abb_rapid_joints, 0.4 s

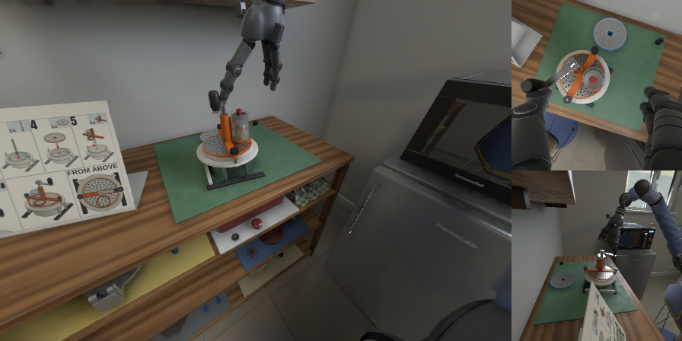R joints 153 36 -115 115 -65 37 -132, 652 -109 287, 29 20 -94, 57 -82 1, 152, tips 0 -89 178, 15 91 178, -15 90 178. Torso joints 399. Base. Camera 139 -23 389, 78 -15 -61, -20 -98 0
MoveAbsJ [153.3,36.2,-115.3,114.5,-65.3,36.6,-132.0], vmax, fine, tool0;
g_MoveTo 152.3;
Set_thumb [0.0,-88.7,177.5];
Set_index [15.2,90.6,177.8];
Set_middle [-15.2,90.1,178.1];
Set_torso [399.0];
Set_base [0.0,0.0,0.0];

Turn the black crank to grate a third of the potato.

MoveAbsJ [148.9,28.8,-113.9,107.4,-63.4,36.0,-130.8], vmax, fine, tool0;
Set_thumb [0.0,-97.1,174.0];
Set_middle [-15.2,90.5,178.0];
